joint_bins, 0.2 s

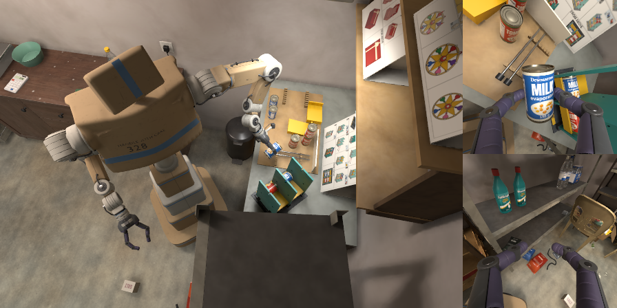R joints -35 0 2 112 -9 -19 85, 333 -250 990, 85 11 -52, 17 -98 6, 40, tips 0 -29 146, 0 28 147. L joints -15 83 -66 118 31 -51 -114, 205 527 981, 46 34 -82, 88 -4 47, 44, tips 0 29 146, 0 -32 146. Torso joints 741. Base. Camera 699 33 2306, -39 20 -90, 48 88 -1

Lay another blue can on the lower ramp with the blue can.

128 128 128 128 128 128 128 81 128 128 128 128 128 128 132 120 131 110 123 162 138 60 128 128 128 128 128 128 128 128 128 128
